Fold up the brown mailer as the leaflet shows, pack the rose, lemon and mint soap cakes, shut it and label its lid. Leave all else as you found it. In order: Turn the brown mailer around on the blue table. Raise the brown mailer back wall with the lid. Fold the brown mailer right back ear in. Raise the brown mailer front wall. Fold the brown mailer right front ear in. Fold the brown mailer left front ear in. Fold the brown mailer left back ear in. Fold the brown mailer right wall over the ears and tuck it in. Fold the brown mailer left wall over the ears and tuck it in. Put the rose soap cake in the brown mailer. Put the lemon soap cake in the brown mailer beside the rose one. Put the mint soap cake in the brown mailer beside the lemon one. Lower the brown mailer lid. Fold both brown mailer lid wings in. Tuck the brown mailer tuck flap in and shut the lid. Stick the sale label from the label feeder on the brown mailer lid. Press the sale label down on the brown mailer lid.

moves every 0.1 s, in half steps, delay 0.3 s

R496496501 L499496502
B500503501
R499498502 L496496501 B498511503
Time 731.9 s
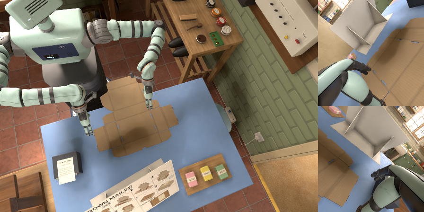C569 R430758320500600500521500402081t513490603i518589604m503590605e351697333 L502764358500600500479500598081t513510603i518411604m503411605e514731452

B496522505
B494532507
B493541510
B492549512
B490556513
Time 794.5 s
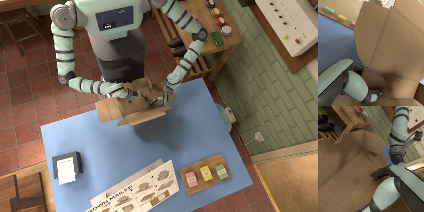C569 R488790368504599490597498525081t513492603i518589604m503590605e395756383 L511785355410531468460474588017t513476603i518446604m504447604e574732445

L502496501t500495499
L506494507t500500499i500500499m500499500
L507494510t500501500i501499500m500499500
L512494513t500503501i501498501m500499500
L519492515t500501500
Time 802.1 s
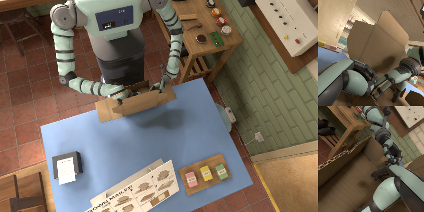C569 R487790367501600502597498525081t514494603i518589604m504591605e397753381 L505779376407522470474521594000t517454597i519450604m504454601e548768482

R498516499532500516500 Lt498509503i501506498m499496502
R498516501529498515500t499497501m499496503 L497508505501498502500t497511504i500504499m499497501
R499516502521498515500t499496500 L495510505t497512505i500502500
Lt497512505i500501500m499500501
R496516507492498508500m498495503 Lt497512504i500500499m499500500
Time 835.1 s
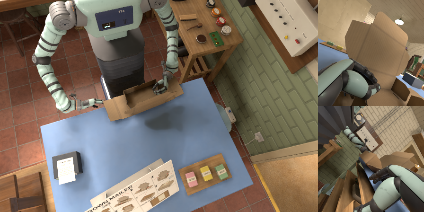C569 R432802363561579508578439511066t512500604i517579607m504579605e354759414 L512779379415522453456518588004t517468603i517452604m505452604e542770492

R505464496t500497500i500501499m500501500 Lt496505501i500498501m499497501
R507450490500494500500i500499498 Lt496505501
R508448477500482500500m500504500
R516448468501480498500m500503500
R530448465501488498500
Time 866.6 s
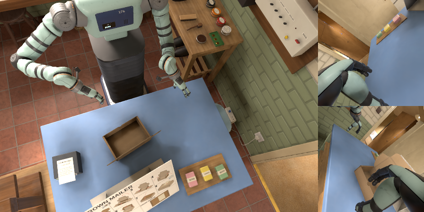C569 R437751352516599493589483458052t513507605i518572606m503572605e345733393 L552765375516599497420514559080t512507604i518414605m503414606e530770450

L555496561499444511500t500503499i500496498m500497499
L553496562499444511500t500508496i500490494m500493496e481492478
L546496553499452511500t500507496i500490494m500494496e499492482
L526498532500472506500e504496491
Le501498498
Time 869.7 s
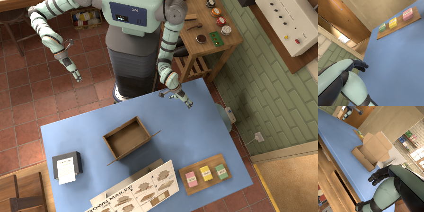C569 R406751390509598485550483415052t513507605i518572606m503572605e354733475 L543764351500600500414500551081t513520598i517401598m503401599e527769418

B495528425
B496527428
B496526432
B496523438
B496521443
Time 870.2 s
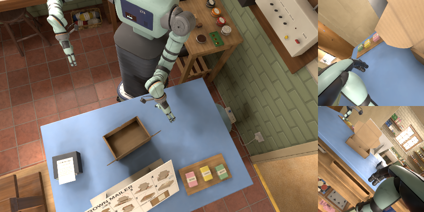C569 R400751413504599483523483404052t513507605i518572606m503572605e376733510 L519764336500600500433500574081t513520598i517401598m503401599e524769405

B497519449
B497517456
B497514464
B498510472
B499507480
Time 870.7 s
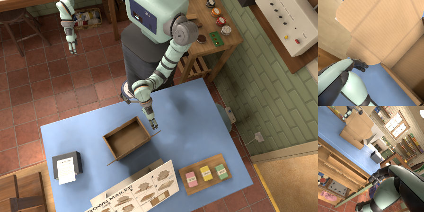C569 R401751431501599483502483402052t513507605i518572606m503572605e398733531 L501764330500600500450500587081t513520598i517401598m503401599e520769396

B499505488
hold
hold
hold
L545490512
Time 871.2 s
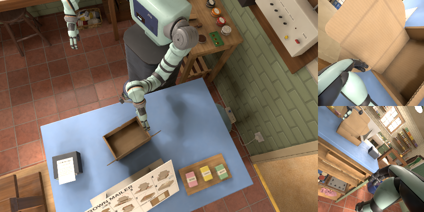C569 R402751436499599483495483402052t513507605i518572606m503572605e405733536 L495764328500600500456500590081t513520598i517401598m503401599e518769394

L589482523499500502500e534518517
L605480526499498504500e540518518
L606478522499498502500e530512512
L603472504499498504500
L597464483498496507500e493492475
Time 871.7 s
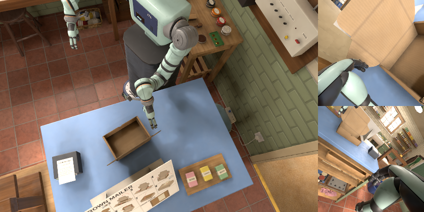C569 R402751436500599483496483402052t513507605i518572606m503572605e405733536 L509761332497600499456500590081t513520598i517401598m503401599e524772397

L581458456496496507500e481478449
L567454435494494510500e487470425
L558452425494494510500e500464413
L552450421494494510500e512460411
L552448419493494512500e515454415
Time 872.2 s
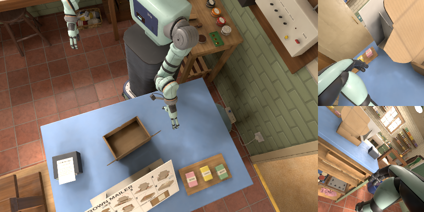C569 R402751436500599483496483402052t513507605i518572606m503572605e405733536 L533751325489599496453498588081t513520598i517401598m503401599e523768387

L552450419493494512500e511448422
L549450417493496512500e517446427
L548450418491496513500
L545450417491494513500
L543452415491492513500
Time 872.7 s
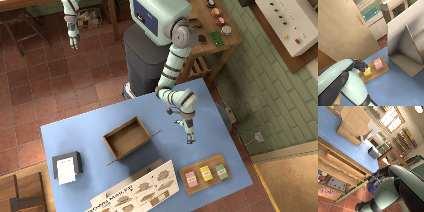C569 R402751436499599483496483402052t513507605i518572606m503572605e405733536 L546739302478597492450496586081t513520598i517401598m503401599e525754364

L531458410488492518500
L517466406488492522500
L496476405486490525500e551466475
L477488405485488527500e541474482
L464496408485488529500
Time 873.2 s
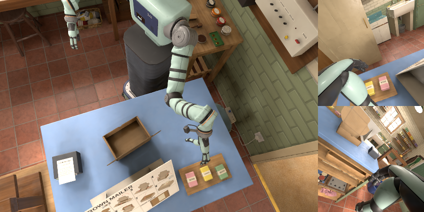C569 R402751436499599483496483402052t513507605i518572606m503572605e405733536 L554728277463592484445493583081t513520598i517401598m503401599e538740349

L460500418485488527500
L476498451488492518500
L494498485
hold
hold
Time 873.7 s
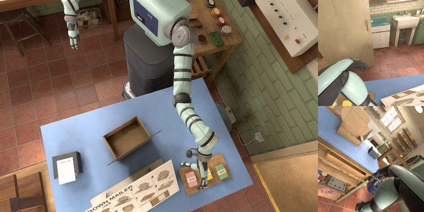C569 R402751435499599483496483402052t513507605i518572606m503572605e405733536 L546727254446579472440487579081t513520598i517401598m503401599e544732345

hold
hold
L497496503
L495496504
hold
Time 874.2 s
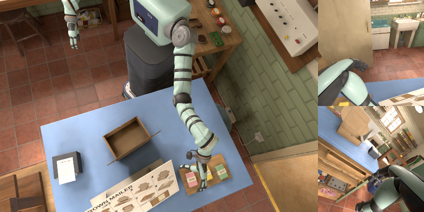C569 R402751436499599483496483402052t513507605i518572606m503572605e405733536 L546727254446578470440488579081t513520598i517401598m503401599e544733345

hold
L514530504504508486500
L524566504509518473500
L528578503510520468500
L530576502509520466500
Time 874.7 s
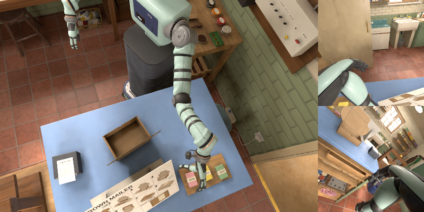C569 R402751436499599483496483402052t513507605i518572606m503572605e405733536 L546730254448581473441490580081t513520598i517401598m503401599e545734346

L530576502509520466500
L528578504509520466500
L526576505510520468500
L526576503510520468500
L528578503509520466500
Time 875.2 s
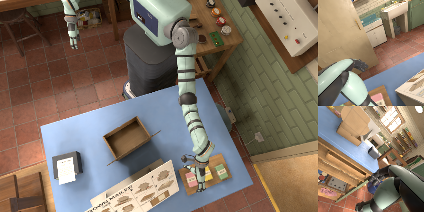C569 R402751436499599483496483402052t513507605i518572606m503572605e405733536 L554753255474596489456498590081t513520598i517401598m503401599e554739349

L526572505510518468500
L516542504505512482500
L505510503501504496500
hold
hold
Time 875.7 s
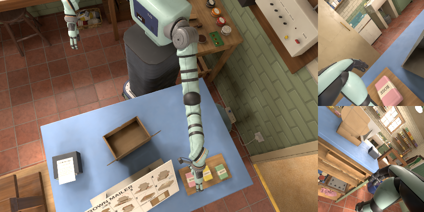C569 R402751436499599483496483402052t513507605i518572606m503572605e405733536 L562773255500600500472500596081t513520598i517401598m503401599e559741351

hold
hold
L500530500
L501562498
L502562499
L501546502
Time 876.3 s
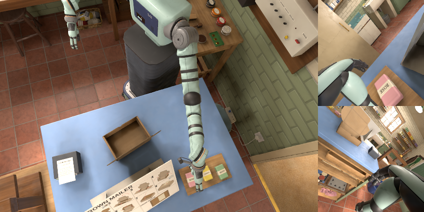C569 R402751436499599483496483402052t513507605i518572606m503572605e405733536 L562776255500600500472500596081t513520598i517401598m503401599e559741351

L501522502
L501504502
hold
Lt500497502i500502502m500502502
L501496504500502500500t500492505i500508505m500507505
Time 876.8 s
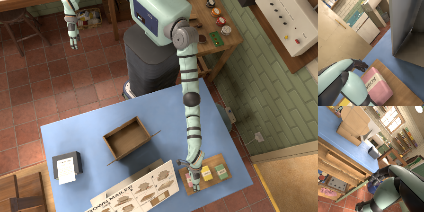C569 R402751436499599483496483402052t513507605i518572606m503572605e405733536 L562787255500600500472500596081t513520598i517401598m503401599e559742351

Lt500489506i500512507m500512506
Li500514505m500513504
Lt500489503i500512503m500512502
Lt500488501i500508501m500511500
Lt500492501i500505500m500506500
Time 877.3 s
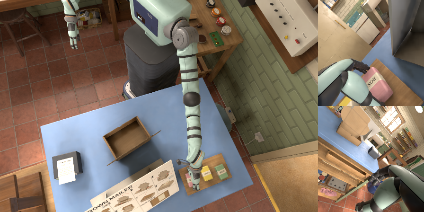C569 R402751436499599483496483402052t513507605i518572606m503572605e405733536 L562787255500600500473500596081t513511603i517412604m503412605e559742351

Li500504500m500505500
Lt500497500i500502500m500501500
L499494502t500490501i500505501m500503500
Lt500483501i500509501m500505500
Lt500483501i500510501
L501490502t500482501i500512501m500507500
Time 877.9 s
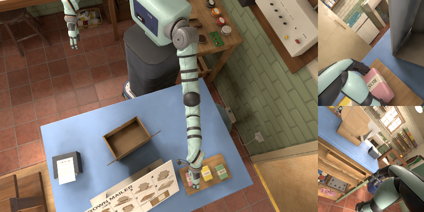C569 R402751436499599483496483402052t513507605i518572606m503572605e405733536 L562787255500600500473500596070t513502604i517421605m503420605e559742351

L501462502
L499432504
L492414517500498500500
L482412532500496500500
L466440557500494500500e489540526
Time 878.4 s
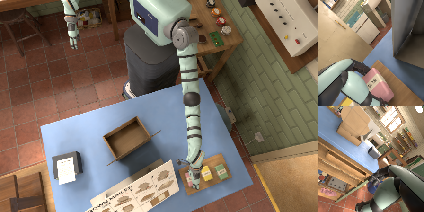C569 R402751436499599483496483402052t513507605i518572606m503572605e405733536 L562782255500600500473500596067t513501605i518421606m503421605e559741351

L452472580502492499500
L446490590502490499500
L445496592502490499500
L443498593502490499500
L445498592502490499500
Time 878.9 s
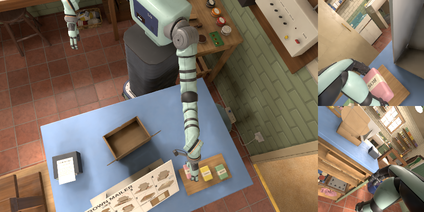C569 R402751436499599483496483402052t513507605i518572606m503572605e405733536 L552767271500600499467501594067t513501605i518421606m503421605e554754360

L445498592502490499500t502483500
L445498592502490499500e441532556
L444498590504490499500e442526558
L444498590504490501500e440520561
L444498590502490501500
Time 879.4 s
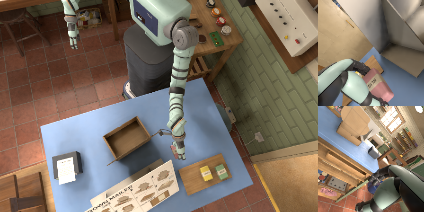C569 R402751436499599483496483402052t513507605i518572606m503572605e405733536 L536767296500600498458501591067t514501605i518421606m503421605e539767377

L444498590502490499500
L442498589502490499500e454510565
L436498582502490499500e471506552
L423498557502490499500t499483501e475498528
L410498527502492501500e471488500
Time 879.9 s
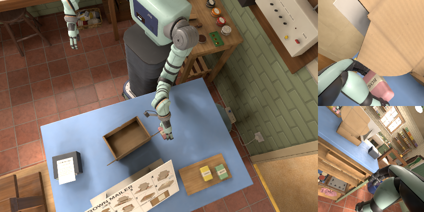C569 R402751436499599483496483402052t513507605i518572606m503572605e405733536 L522767319500600499451501587067t514501605i518421606m503421605e525772395

L406500491e468480467
L409500459e464472448
L413498443e459464443
L415496441e460458441
L415496441e468454436
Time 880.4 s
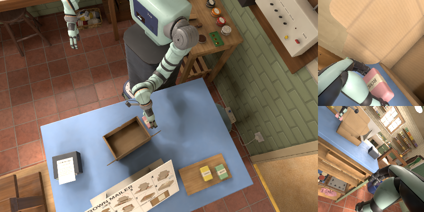C569 R402751436500599483496483402052t513507605i518572606m503572605e405733536 L499768326500600500445500583067t513501605i518421606m503421605e518768393

L415496441e469448434
L417498440e466440437
L420504444e467436443
L438528457e483452455
L463556473499500502500t501482500
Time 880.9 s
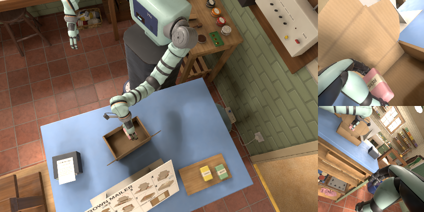C569 R402751436499599483496483402052t513507605i518572606m503572605e405733536 L475768310501600501445500583067t513501605i518421606m503421605e508755376

L486568487
L499568496
L502556499
L502538501
L502518501
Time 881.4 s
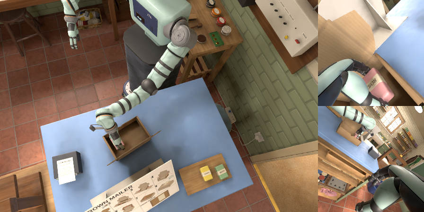C569 R402751436500599483496483402052t513507605i518572606m503572605e405733536 L463781301501600501444500583067t513501605i518421606m503421605e506748370

hold
hold
Lt501487501i499508501m501505500
Lt500496500i500503500m500502500
Lt500501500i500499500m500499500
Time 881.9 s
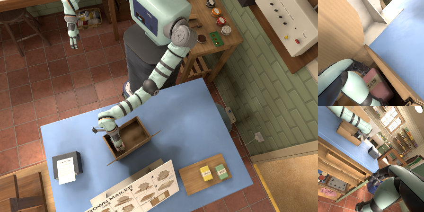C569 R402751436500599483496483402052t513507605i518572606m503572605e405733536 L463789301500600500445500583068t513501605i517421606m503421605e507749370

Lt500501500m500499500
Lt500501500i500498500m500498500
Lt500502500i500498500m500497500
Lt500505500i500495500m500494500
Lt500507499i500493499m500492500
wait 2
L502490501
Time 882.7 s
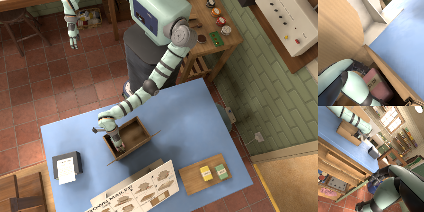C569 R402751436500599483496483402052t513507605i518572606m503572605e405733536 L463789301500600500445500583080t513507604i517415605m503415606e507749370

L502452501
L505414503
L521410515500502500500
L541426528e507522519
L564458544499502498500e526544532
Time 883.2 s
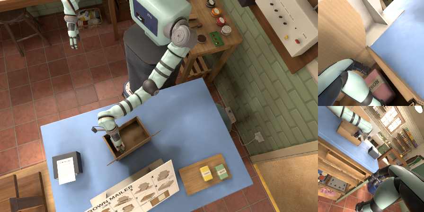C569 R402751436500599483496483402052t513507605i518572606m503572605e405733536 L463782301500600500445500583081t513510603i517412604m503411605e506749370

L582486556501504498500
L590496560501504498500
L592498561501504498500
L590498562501504498500e545548556
L590500560501504498500e548540551
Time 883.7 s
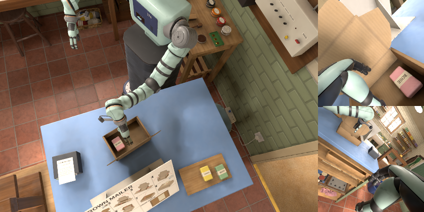C569 R402751436500599483496483402052t513507605i518572606m503572605e405733536 L478769312499600500448500585081t513510603i517412604m503411605e513761382

L592500555501504498500e548534551
L597498548501504498500t500501500i500499500e548528547
L600500522501504498500e554522522
L601500490504506499500t500502499i500498499m500498499e562514497
L594500459e562502470
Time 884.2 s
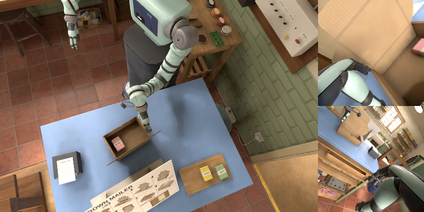C569 R402751436500599483496483402052t513507605i518572606m503572605e405733536 L503768328499600499452501588081t513511603i517411604m503411605e527773396

L584498437501504498500i500497499
L579498428499504498500t500501499i500496498m500498499
L576498424498504501500t500499500i500497499m501500500
L576498424498504501500t500503499i500496498m500498499e580476451
L575496427498504501500t500499501i501498499m500501500e582470452
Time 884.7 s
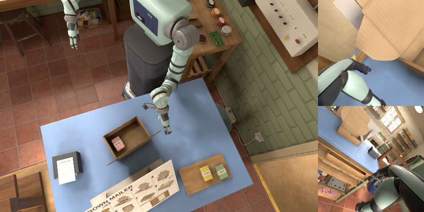C569 R402751436500599483496483402052t513507605i518572606m503572605e405733536 L528769319500600501456499590081t513513602i517411604m503409605e544773388

L575496427498504501500t500503498i501496497m500497498
L574498425498504501500t500499500i500498499m500501500
L576498424498504501500t500504497i500493496m500496498
L575498427498504499500t500502499i500496497m500499499
L575498427498506499500t500504498i500492496m500496498e555450466
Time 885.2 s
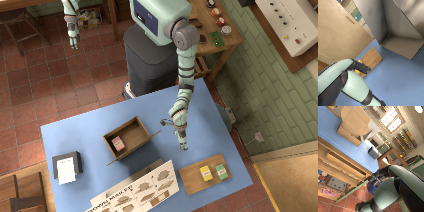C569 R402751436499599483496483402052t513507605i518572606m503572605e405733536 L548769298500600501460499592081t513514602i518410604m503407603e564764375

L575496427i500495497e548446464
L577496426498504501500t500503498i500494496m500497498
L573500427496504501500t500501500m500499500
L565514436496504499500t500502499i501493496m500498499
L556526447498504499500i501493496
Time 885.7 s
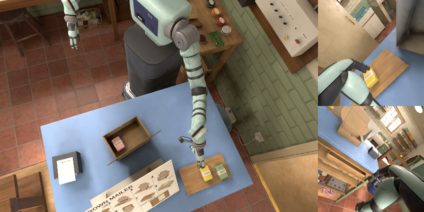C569 R402751436499599483496483402052t513507605i518572606m503572605e405733536 L569769277500600501464499593081t513518600i517407602m503403601e576750364

L533518470
L510504493
hold
hold
L500532500
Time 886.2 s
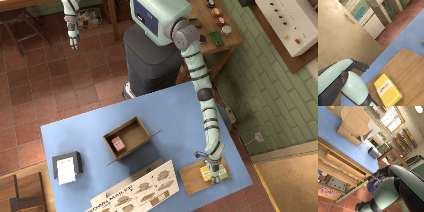C569 R402751435499599483496483402052t513507605i518572606m503572605e405733536 L582773263499600501467499594081t513520598i518402600m503401600e578741358

L501564498500498500500
L502562499
L501546502
L499524502
hold
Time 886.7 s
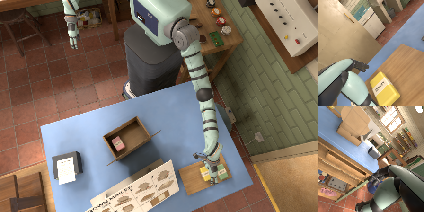C569 R402751436499599483496483402052t513507605i518572606m503572605e405733536 L583782263500600501466499594081t513520598i518402600m503401600e576743358

hold
Lt500497501i500506503m500503502
L501496502t500491505i500516505m500509505
Lt499488506i500519505m500513505
Lt500491504i500512502m500513503
